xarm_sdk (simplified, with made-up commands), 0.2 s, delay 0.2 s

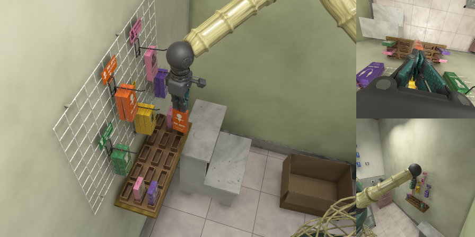R 801 -293 389, -1 1 -100, 37 93 1, 1. Base. Camera 740 496 1301, 5 -62 -78, -100 -8 0
arm.set_servo_cartesian([800.5, -292.6, 389.1, 179.7, -0.4, 158.6])
arm.set_gripper_position(5)
base.move(0.0, 0.0, 0.0)

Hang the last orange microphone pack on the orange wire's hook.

arm.set_servo_cartesian([785.3, -233.7, 477.1, 177.4, -3.7, 198.0])
arm.set_gripper_position(0)
